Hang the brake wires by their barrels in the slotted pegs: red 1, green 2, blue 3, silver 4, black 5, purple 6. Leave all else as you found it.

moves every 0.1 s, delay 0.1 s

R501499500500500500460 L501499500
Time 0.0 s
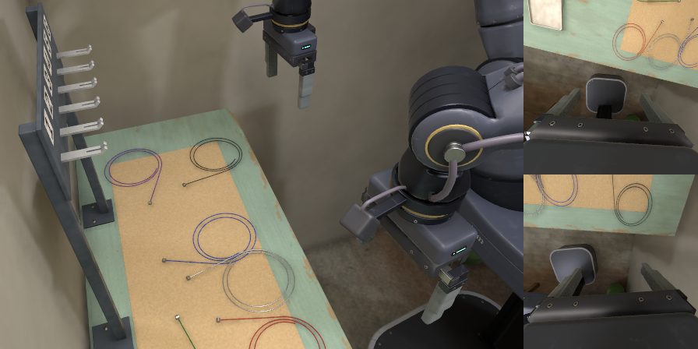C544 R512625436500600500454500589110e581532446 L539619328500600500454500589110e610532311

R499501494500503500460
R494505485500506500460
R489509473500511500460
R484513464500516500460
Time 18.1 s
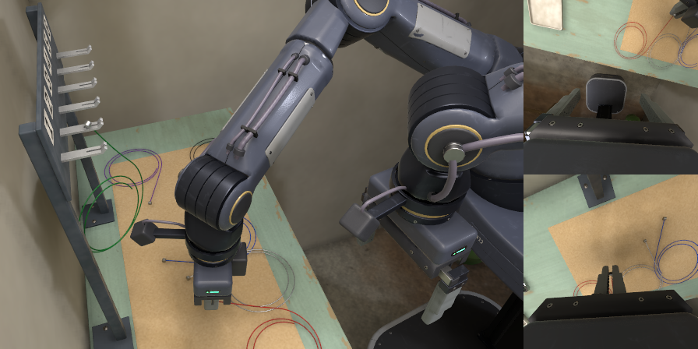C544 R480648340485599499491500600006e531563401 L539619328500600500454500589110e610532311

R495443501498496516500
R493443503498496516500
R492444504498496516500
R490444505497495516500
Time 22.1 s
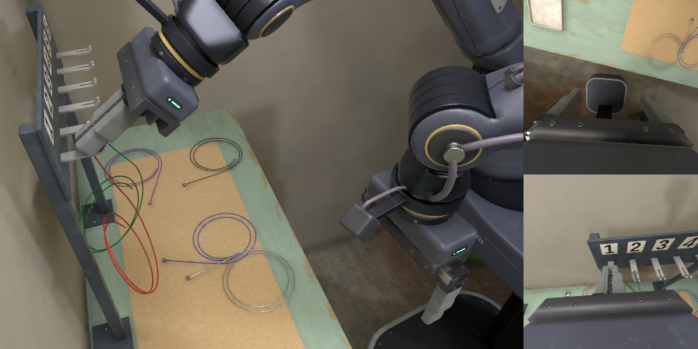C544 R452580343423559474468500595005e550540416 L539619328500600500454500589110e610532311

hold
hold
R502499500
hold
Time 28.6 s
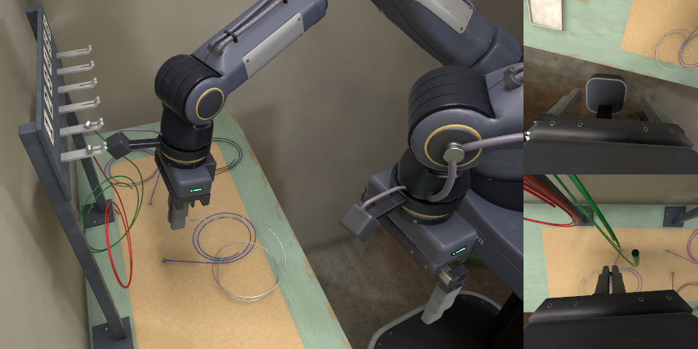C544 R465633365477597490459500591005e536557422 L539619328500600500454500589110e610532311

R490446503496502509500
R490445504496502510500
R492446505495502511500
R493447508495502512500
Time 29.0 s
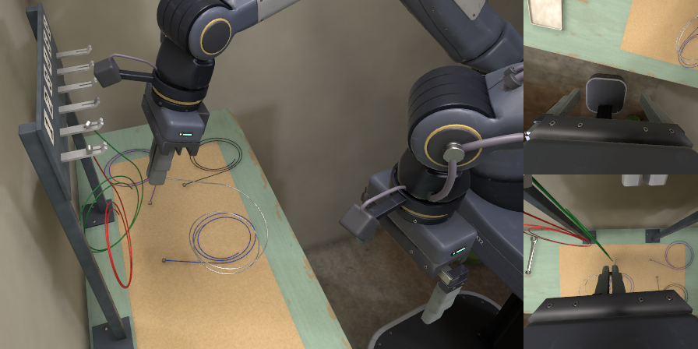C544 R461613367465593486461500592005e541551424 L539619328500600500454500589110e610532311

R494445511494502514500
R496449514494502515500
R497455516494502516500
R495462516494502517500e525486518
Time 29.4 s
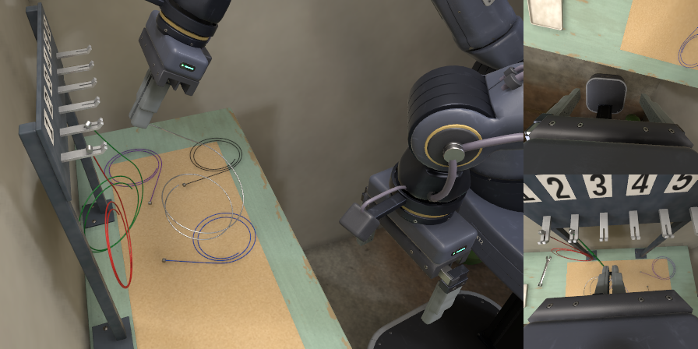C544 R458589373444580479464500593005e555540431 L539619328500600500454500589110e610532311

R491469515493502517500
R487477511494502515500
R485483506495502513500
R486488503497501510500
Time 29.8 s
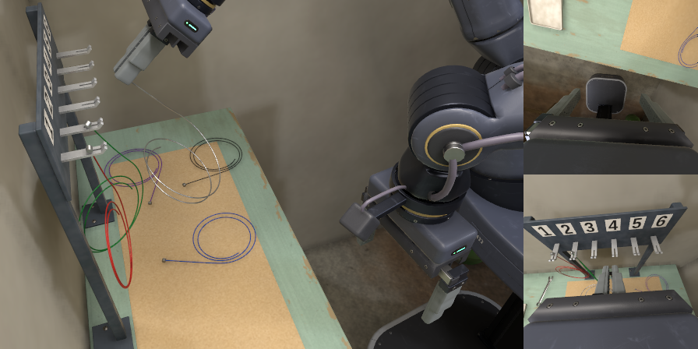C544 R453579377427564475467500594005e561537435 L539619328500600500454500589110e610532311

R489492501498501506500
R494495500499501503500
R498497499499500502500
hold
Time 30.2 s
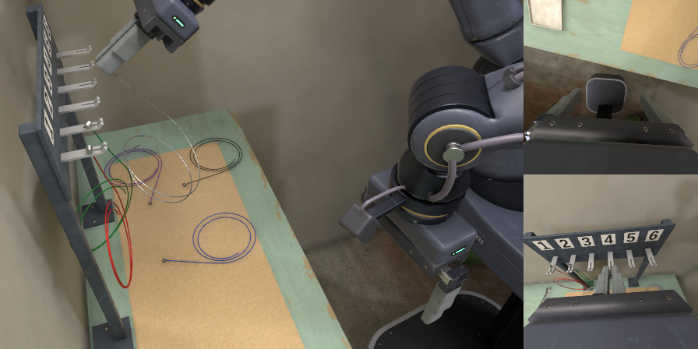C544 R449577378423559474468500595005e560537435 L539619328500600500454500589110e610532311

hold
hold
hold
hold
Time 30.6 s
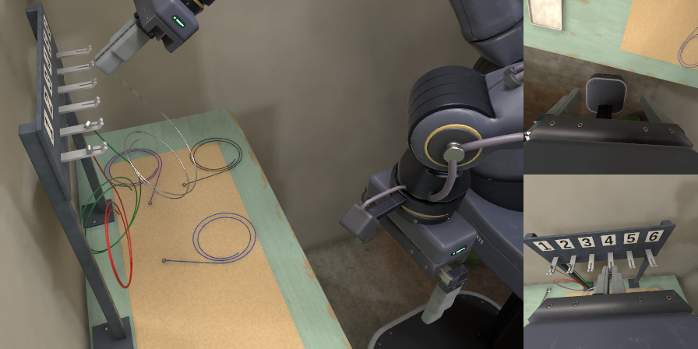C544 R449577378423559474468500595005e560537435 L539619328500600500454500589110e610532311

hold
R502499499
hold
hold
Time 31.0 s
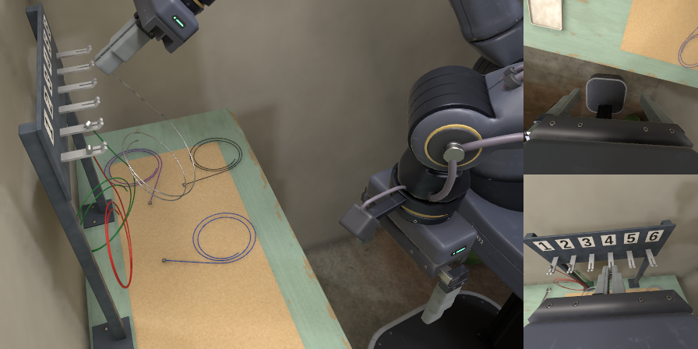C544 R449577378423559474468500595005e560537435 L539619328500600500454500589110e610532311

hold
hold
hold
hold
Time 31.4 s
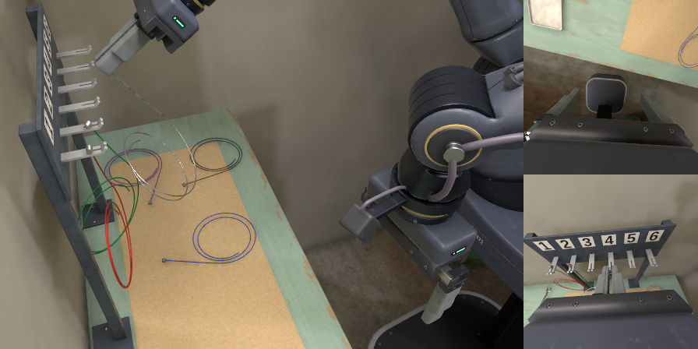C544 R449577378423559474468500595005e560537435 L539619328500600500454500589110e610532311

hold
R500499499
R496501498
R492503497
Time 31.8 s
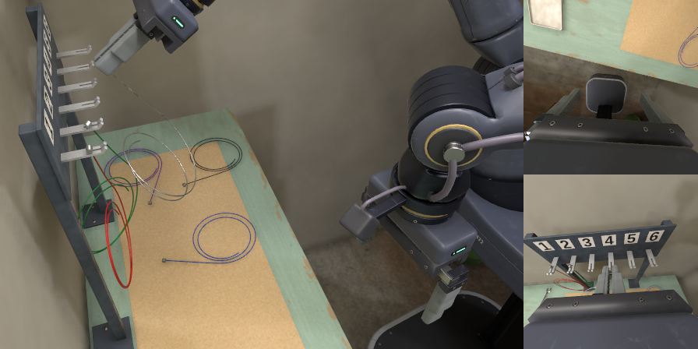C544 R448577378423559474468500595005e559538435 L539619328500600500454500589110e610532311

R491503496
R491501496
R493500496
R494500497
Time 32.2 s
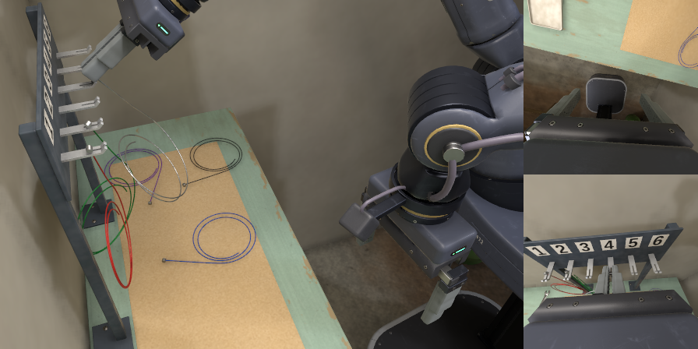C544 R444579376423559474468500595005e555540434 L539619328500600500454500589110e610532311

R495501497
R496502498
R497502498
R499502499
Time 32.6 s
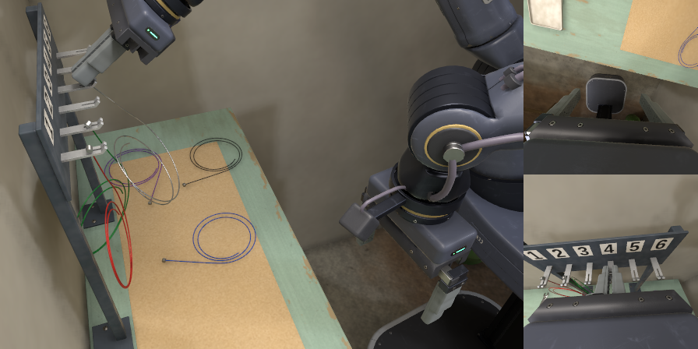C544 R441580375423559474468500595005e553541433 L539619328500600500454500589110e610532311

hold
hold
hold
hold
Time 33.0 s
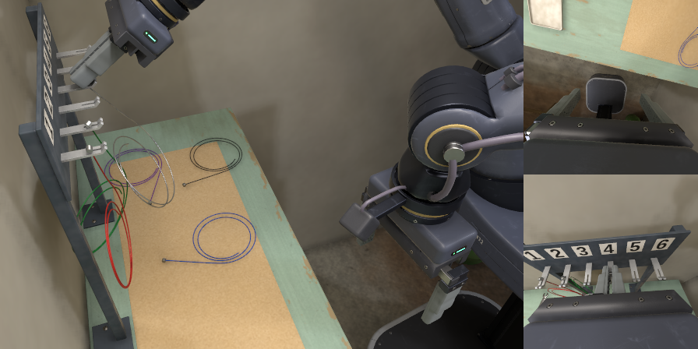C544 R441580375423559474468500595005e553541432 L539619328500600500454500589110e610532311

hold
R501499499500500500512
hold
hold
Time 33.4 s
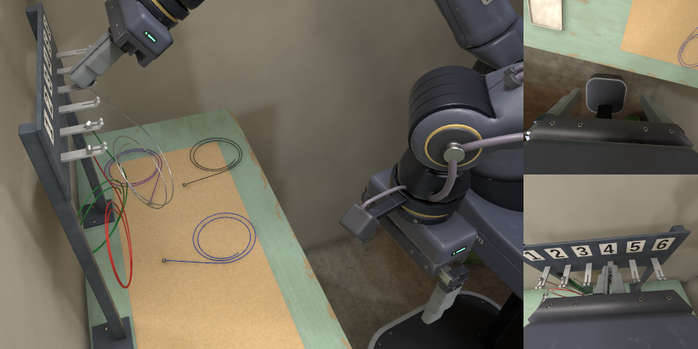C544 R441580375423559474468500595005e553542432 L539619328500600500454500589110e610532311

hold
hold
R502498500
hold
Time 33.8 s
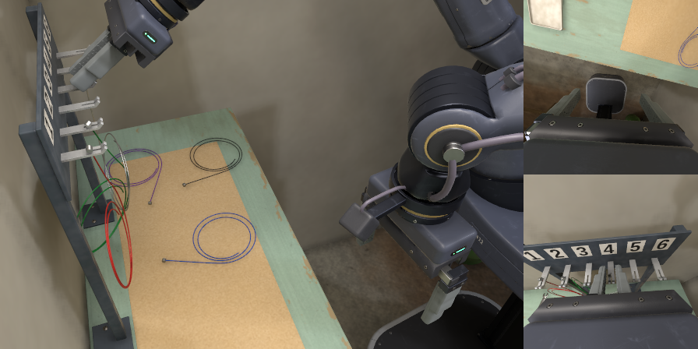C544 R441580375423559474468500595017e553542432 L539619328500600500454500589110e610532311

hold
hold
hold
hold
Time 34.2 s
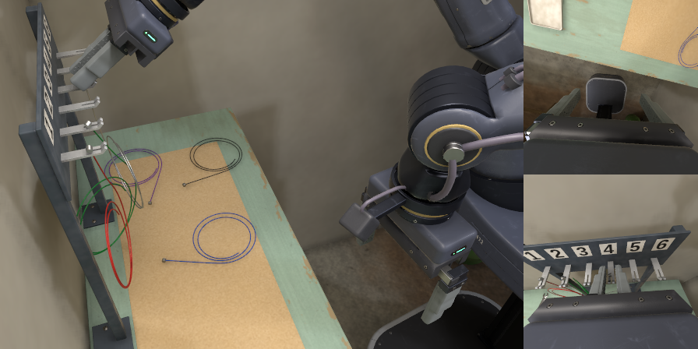C544 R441580375423559474468500595017e553542432 L539619328500600500454500589110e610532311

hold
hold
hold
hold
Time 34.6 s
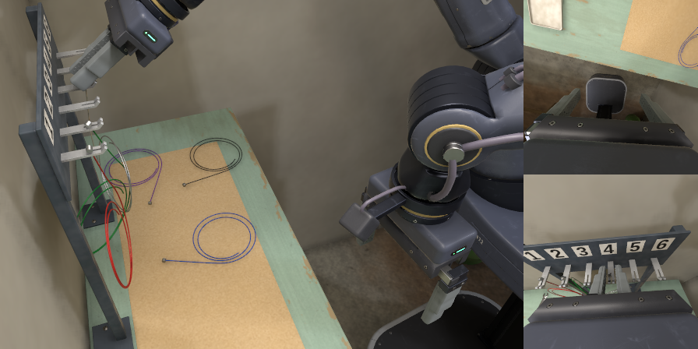C544 R441580375423559474468500595017e553542432 L539619328500600500454500589110e610532311

hold
R511494502501501499500
R523492506502502497500
R535506508503504492500
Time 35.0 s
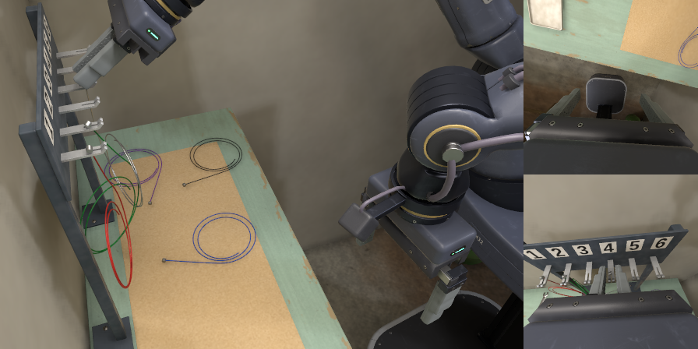C544 R445579376424560475469500595017e556539433 L539619328500600500454500589110e610532311

R540527508504506486500
R534545505505506483500
R525554502504507483500e489506496
R516559499504507484500e479512493
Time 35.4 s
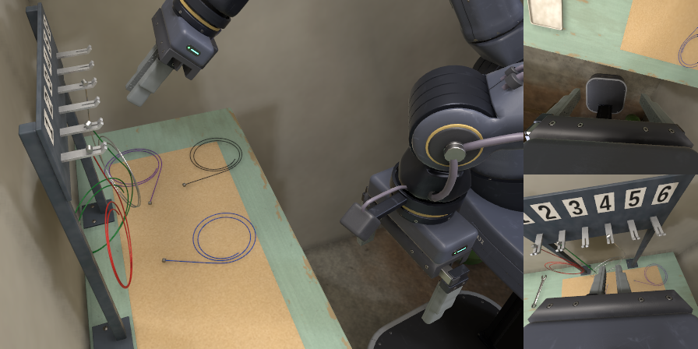C544 R459595379437577485477500597017e558538433 L539619328500600500454500589110e610532311

R510558497503506486500e475516490
R506559495503506487500e472520487
R504559494502506487500
R502558494502505487500
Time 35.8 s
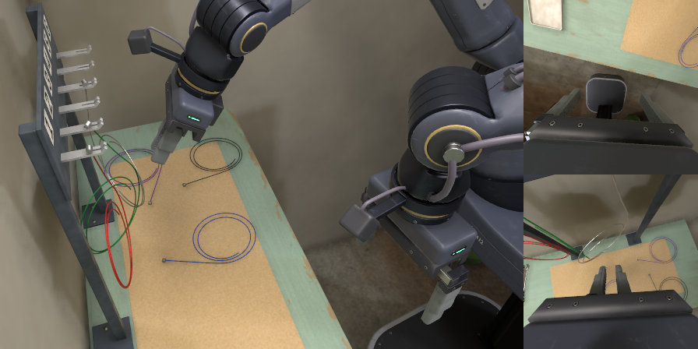C544 R461620377453588493486500599017e547545428 L539619328500600500454500589110e610532311

R502558494502505488500
R503558495502506488500
R504557494501506487500
R502555493501506487500e471540485
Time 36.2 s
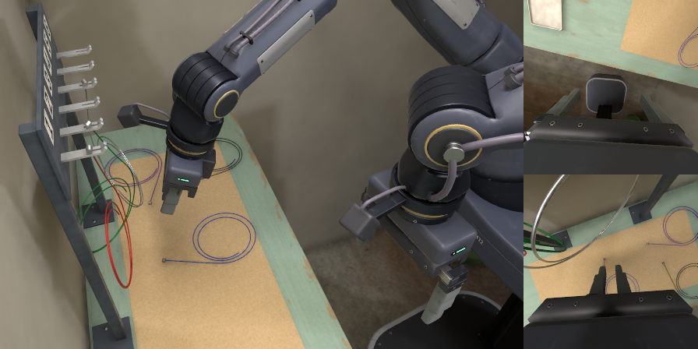C544 R461645375470595498495500600017e535557421 L539619328500600500454500589110e610532311

R499553491500507487500
R491539490500508490500
R486524490500508493500
R487509492500506497500
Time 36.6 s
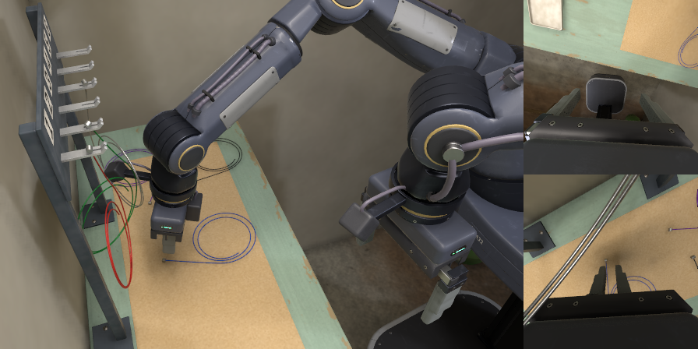C544 R458663371485599501505500600017e525574413 L539619328500600500454500589110e610532311

R491502495500503499500
R495498497
hold
hold
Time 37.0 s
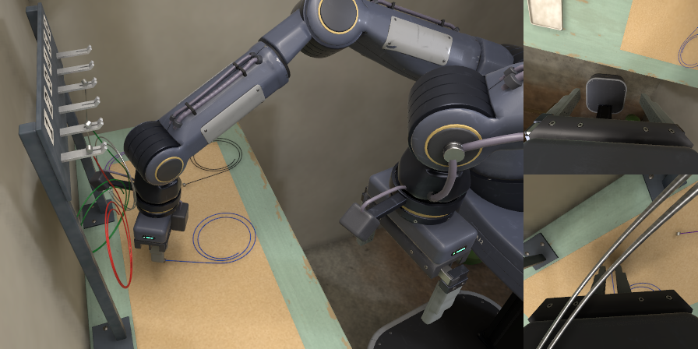C544 R455663369486599501508500600017e524578410 L539619328500600500454500589110e610532311

hold
R501498500500501500500
hold
R501499500
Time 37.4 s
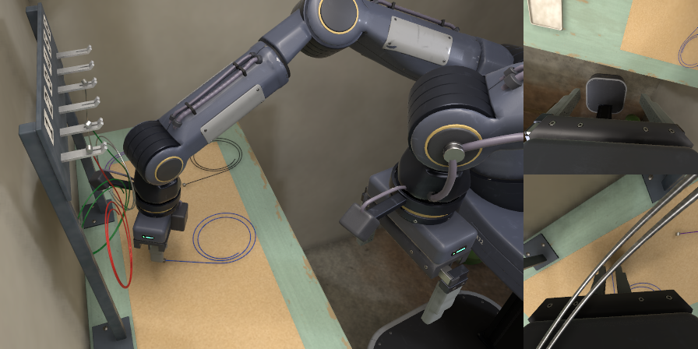C544 R455663369486599501509500600017e524578410 L539619328500600500454500589110e610532311

R501504500500498500500
R500509500500496500500
R500510500
R501509500
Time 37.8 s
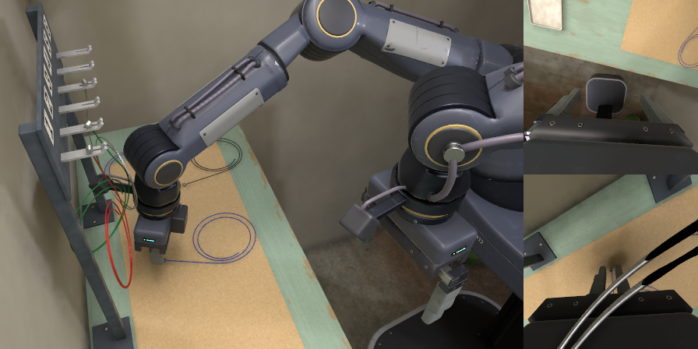C544 R455666369487599501505500600017e523580410 L539619328500600500454500589110e610532311

R501507500
R501504500
R501501500
hold
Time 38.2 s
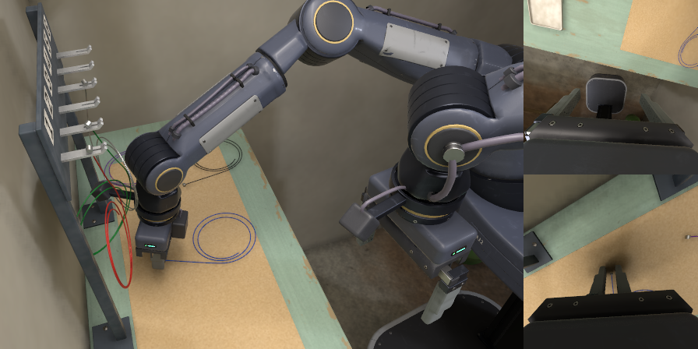C544 R454669369487599501506500600017e523581410 L539619328500600500454500589110e610532311

hold
hold
R502499500500499501483
hold
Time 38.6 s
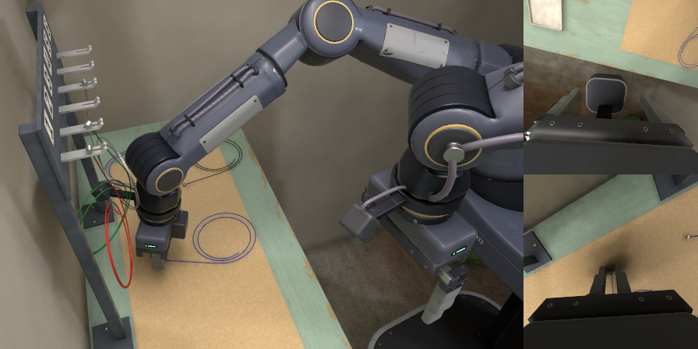C544 R455669369486599501505500600017e523581410 L539619328500600500454500589110e610532311

R501499500500500500500
hold
hold
hold
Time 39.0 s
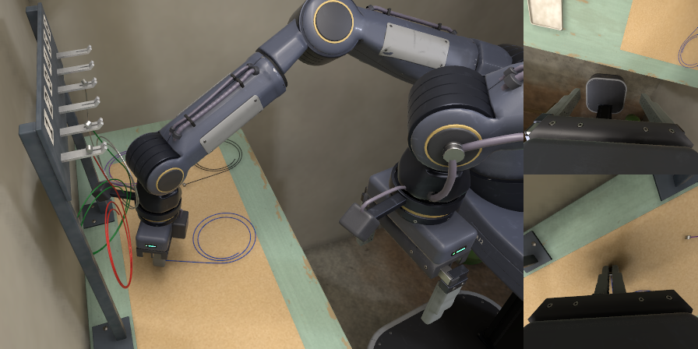C544 R454669370486599501505500600005e523581410 L539619328500600500454500589110e610532311

hold
R505501501500499499500
R511503501500497496500
R519499501500494497500
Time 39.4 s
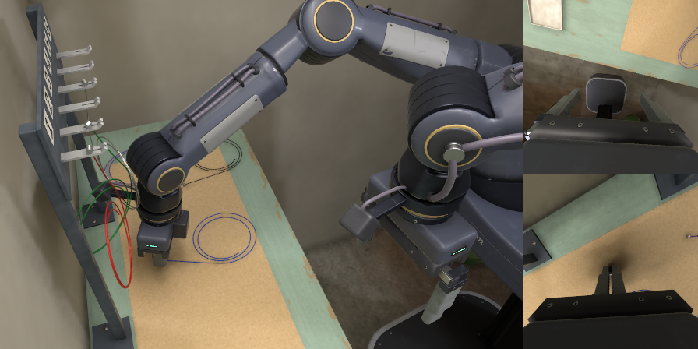C544 R456669370488599500503500600005e523581411 L539619328500600500454500589110e610532311

R526489500500491502500
R523471499500491508500
R513452498499494512500e520457516
R506442497499496513500e523459514
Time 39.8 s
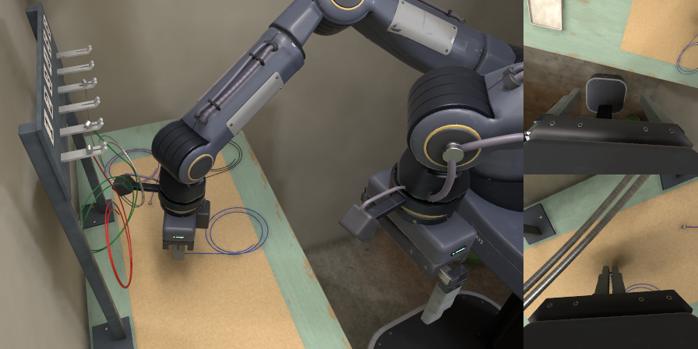C544 R464658369479598498492500600005e529566417 L539619328500600500454500589110e610532311

R502440497498497513500
R501440497498497514500
R500440498498497514500
R500440498498497514500
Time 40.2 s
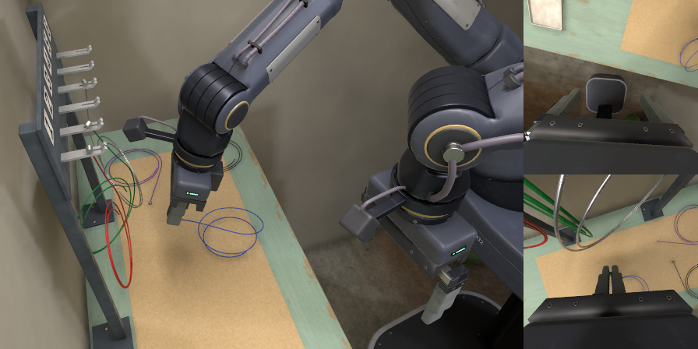C544 R464634368460592495487500599005e541550421 L539619328500600500454500589110e610532311

R500439498498497514500
R499439498498497514500
R499440499498496514500e524481511
R498439500497496515500e524483513
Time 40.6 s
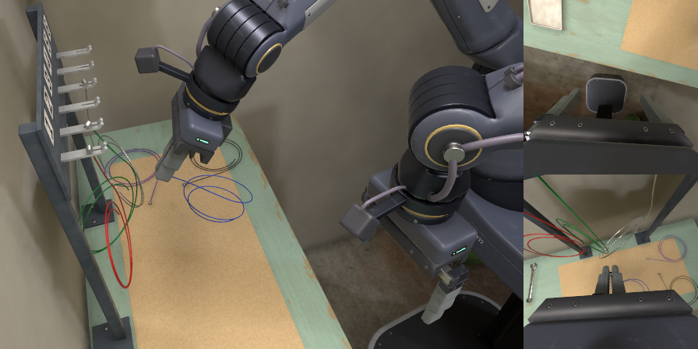C544 R463609368443582490482500598005e552540425 L539619328500600500454500589110e610532311

R497439502496495516500e526485513
R493442502496494517500e523488512
R488449501496493517500
R484461500496493516500
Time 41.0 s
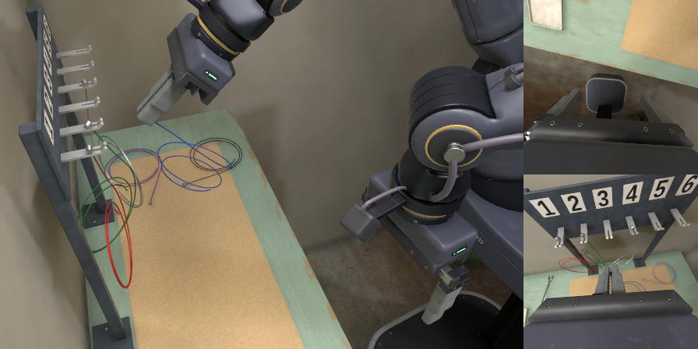C544 R460585368427565480474500597005e562535430 L539619328500600500454500589110e610532311

R482474498496494514500
R484484497497496510500
R490491497498498506500
R495496498499499503500
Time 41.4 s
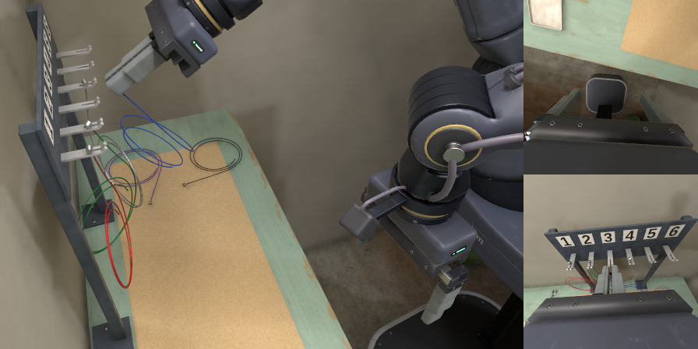C544 R453577368419553473468500595005e562535431 L539619328500600500454500589110e610532311

R499498499499500502500
hold
hold
hold
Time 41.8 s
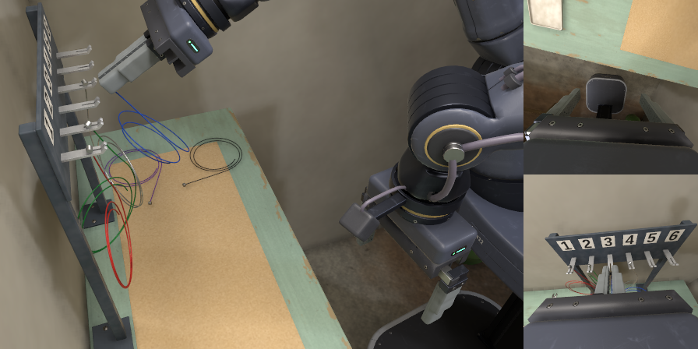C544 R453577368419551473468500595005e562535431 L539619328500600500454500589110e610532311

hold
hold
hold
hold
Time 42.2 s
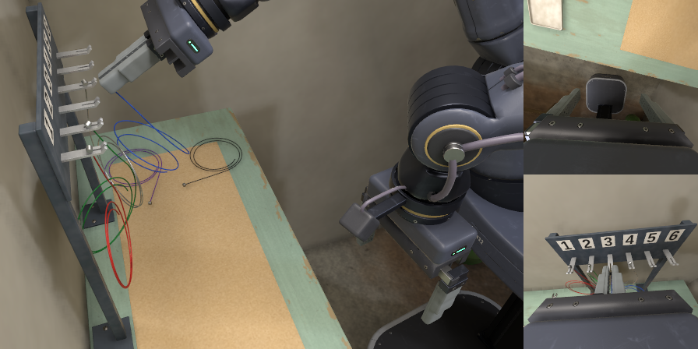C544 R453577368419551473468500595005e562535431 L539619328500600500454500589110e610532311

R497502497
R492504495
R490503495
R492501496
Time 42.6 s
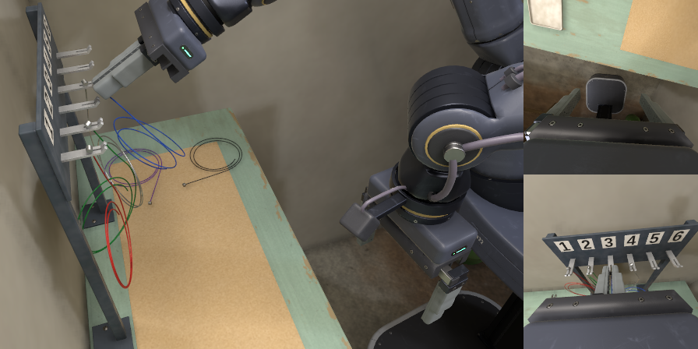C544 R449579366419552473468500595005e559536430 L539619328500600500454500589110e610532311

R494500497
R494500497
R494501497
R495502497
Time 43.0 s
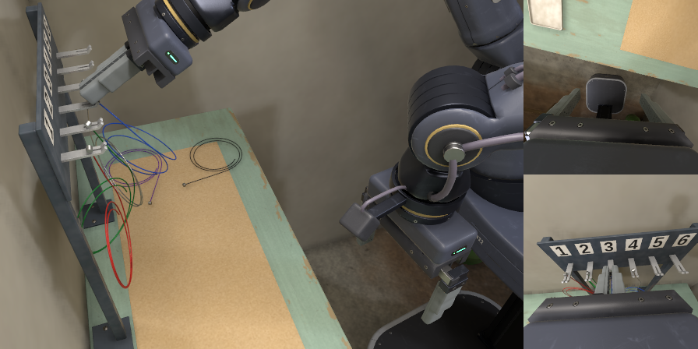C544 R446579365419551473468500595005e556538428 L539619328500600500454500589110e610532311

R498502498
R499501499
hold
hold
